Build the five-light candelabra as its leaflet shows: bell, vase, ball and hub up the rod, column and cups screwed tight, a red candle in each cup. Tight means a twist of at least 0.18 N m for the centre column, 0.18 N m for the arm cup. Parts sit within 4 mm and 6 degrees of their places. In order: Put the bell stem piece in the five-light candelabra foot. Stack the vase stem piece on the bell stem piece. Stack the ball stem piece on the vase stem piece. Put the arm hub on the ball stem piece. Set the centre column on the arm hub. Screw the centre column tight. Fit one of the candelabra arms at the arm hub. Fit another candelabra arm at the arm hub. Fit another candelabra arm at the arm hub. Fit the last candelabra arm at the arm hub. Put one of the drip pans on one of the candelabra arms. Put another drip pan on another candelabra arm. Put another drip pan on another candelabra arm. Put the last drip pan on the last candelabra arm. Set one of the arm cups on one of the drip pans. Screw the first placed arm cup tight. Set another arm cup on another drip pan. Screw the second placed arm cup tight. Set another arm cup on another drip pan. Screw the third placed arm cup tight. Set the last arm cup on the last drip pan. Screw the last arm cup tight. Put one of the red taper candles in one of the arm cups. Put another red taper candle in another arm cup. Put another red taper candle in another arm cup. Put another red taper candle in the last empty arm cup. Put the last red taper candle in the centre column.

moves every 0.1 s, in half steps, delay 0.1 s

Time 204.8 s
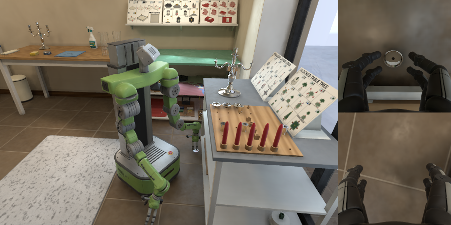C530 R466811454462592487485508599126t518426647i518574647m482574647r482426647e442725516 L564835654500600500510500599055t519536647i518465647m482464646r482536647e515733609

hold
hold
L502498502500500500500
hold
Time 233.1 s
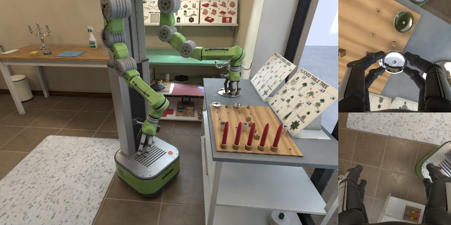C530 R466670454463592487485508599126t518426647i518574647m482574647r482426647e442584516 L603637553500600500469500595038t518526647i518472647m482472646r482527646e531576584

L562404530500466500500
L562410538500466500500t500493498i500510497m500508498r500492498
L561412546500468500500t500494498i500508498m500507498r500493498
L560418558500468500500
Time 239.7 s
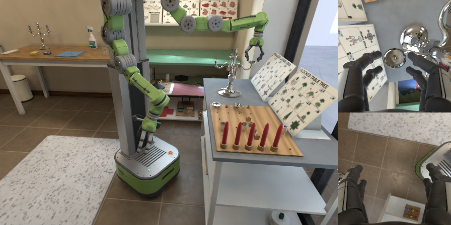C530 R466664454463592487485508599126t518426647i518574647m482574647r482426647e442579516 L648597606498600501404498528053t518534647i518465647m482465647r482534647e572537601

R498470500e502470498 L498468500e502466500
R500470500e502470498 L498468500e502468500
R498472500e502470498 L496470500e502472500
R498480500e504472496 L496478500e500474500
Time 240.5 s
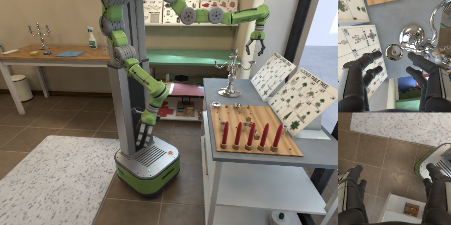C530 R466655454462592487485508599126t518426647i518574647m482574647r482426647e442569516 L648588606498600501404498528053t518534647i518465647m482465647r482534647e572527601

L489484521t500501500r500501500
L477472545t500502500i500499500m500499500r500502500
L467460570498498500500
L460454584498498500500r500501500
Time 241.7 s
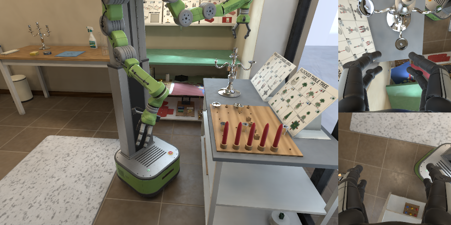C530 R466655454462592487485508599126t518426647i518574647m482574647r482426647e442569516 L632565647500600500403500526055t518536647i518465647m482464647r482536647e561521620

L484480531
L493490510
hold
L498498498
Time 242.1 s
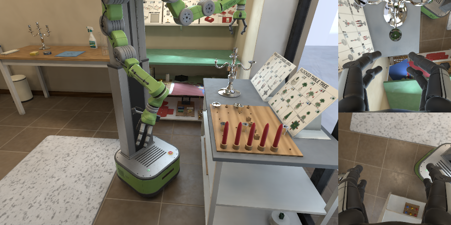C530 R466655454462592487485508599126t518426647i518574647m482574647r482426647e442569516 L628561655500600500403500525055t518536647i518465647m482464647r482536647e560518624

hold
B503495500
B509487500
B516477500
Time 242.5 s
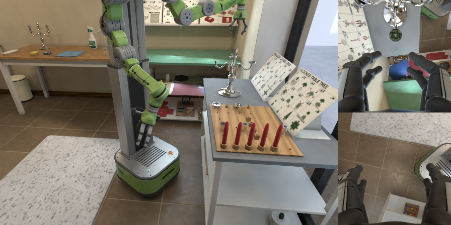C530 R466655454462592487485508599126t518426647i518574647m482574647r482426647e442569515 L628561654500600500403500525055t518536647i518465647m482464647r482536647e560518623

B522468500
B527459500
B532453500
B536448500
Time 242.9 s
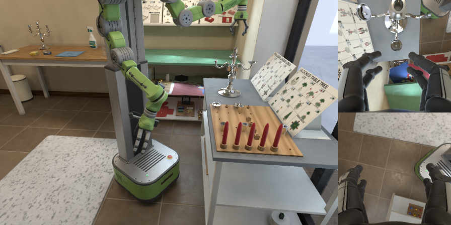C530 R464655439463592487485508599126t518426647i518574647m482574647r482426647e440569500 L627561640500600500403500525055t518536647i518465647m482464647r482536647e558518608

B537445501
B538443501
B538443500
B537445500
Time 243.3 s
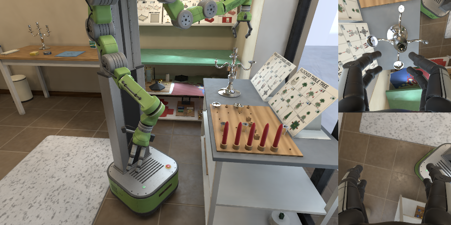C530 R462655411462592487485508599126t518426647i518574647m482574647r482426647e438569473 L624561612500600500403500525055t518536647i518465647m482464647r482536647e556518581

B534449500
B531455500
B527461500
B521469501
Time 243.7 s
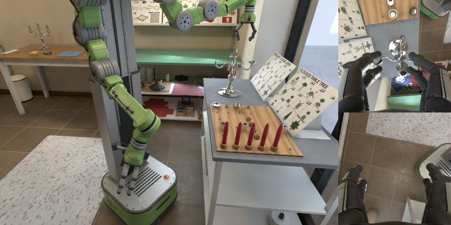C530 R459655385463592487485508599126t518426647i518574647m482574647r482426647e435569448 L621560586500600500403500525055t518536647i518465647m482464647r482536647e553518556

B514479500
B508489500
hold
hold
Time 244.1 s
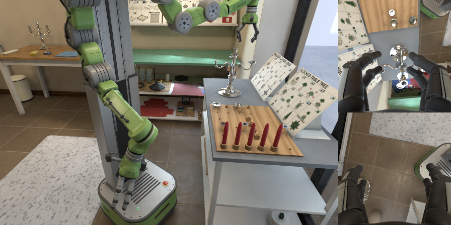C530 R457656373463592487485507599126t518426647i518574647m482574647r482426647e433569436 L619560574500600501403500525055t518536647i518465647m482464647r482536647e552518544

hold
hold
hold
hold
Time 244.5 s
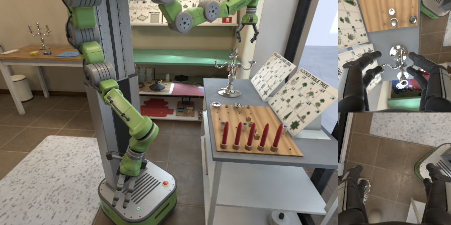C530 R458655375462592487485508599126t518426647i518574647m482574647r482426647e434569436 L620561576500600500403500525055t518536647i518465647m482464647r482536647e552518544

hold
hold
hold
R498500502 L498500502
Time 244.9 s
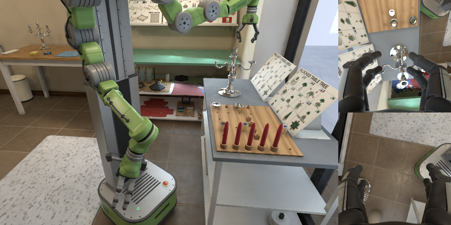C530 R458655374463592487485508599126t518426647i518574647m482574647r482426647e434569436 L620560574500600500403500525055t518536647i518465647m482464647r482536647e552518544

R498510500e502510498 L498508500e500510500
R498526498e502526498 L496524498e500526500
R498542498e502540498 L496540498e500542500
R498552500e502546498 L496548498e500550500
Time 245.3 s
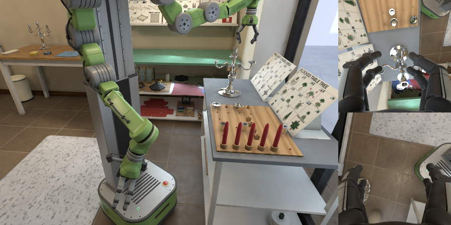C530 R458658374462592487485508599126t518426647i518574647m482574647r482426647e434571436 L620563575500600500403500525055t518536647i518465647m482464647r482536647e552520544

R498552500e500548498 L496550500e500550500
R498546500e500548500 L496544500e500546500
R498532500e498542504 L496530502e502536500
L496512500
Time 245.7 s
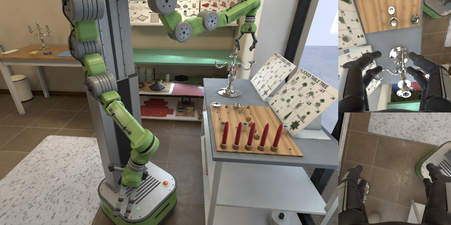C530 R458668374462592487485508599126t518426647i518574647m482574647r482426647e434581435 L620574575500600500403500525055t518536647i518465647m482464647r482536647e552531544

L496500500
hold
hold
hold
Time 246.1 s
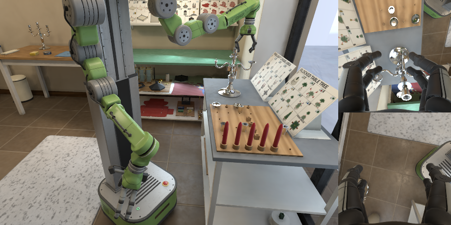C530 R458670374462592487485508599126t518426647i518574647m482574647r482426647e434584436 L619575575500600500403500525055t518536647i518465647m482464647r482536647e552533544

L484524493
L471550484
L457576477
L450588473
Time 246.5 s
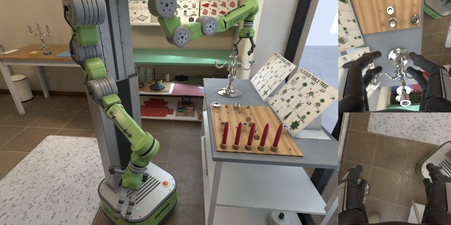C530 R458670374462592487485508599126t518426647i518574647m482574647r482426647e434584436 L617581573500600500403500525055t518536647i518465647m482464647r482536647e549538542

L446598470
L446598470
Re500498500 L446600472e446580474
L444600472
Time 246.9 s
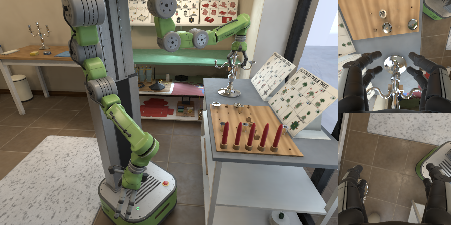C530 R458670374463592487485508599126t518426647i518574647m482574647r482426647e434584436 L607600567500600500403500525055t518536647i518465647m482464647r482536647e538553537

L444600470
L446598470
L444598470
L444598470
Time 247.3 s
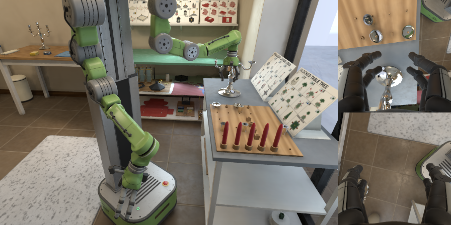C530 R458670374463592487485508599126t518426647i518574647m482574647r482426647e434584436 L596622561500600500403500525055t518536647i518465647m482464647r482536647e526568531

L444598468
L446594470
L454580475
L463564482
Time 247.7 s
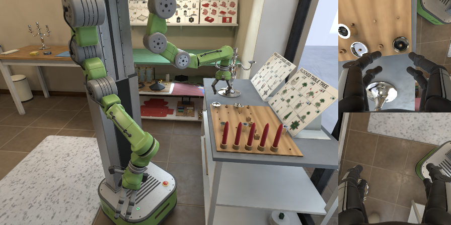C530 R458670374462592487485508599126t518426647i518574647m482574647r482426647e434584436 L585642555500600500403500525055t518536647i518465647m482464647r482536647e514577525

L479536489
hold
hold
hold
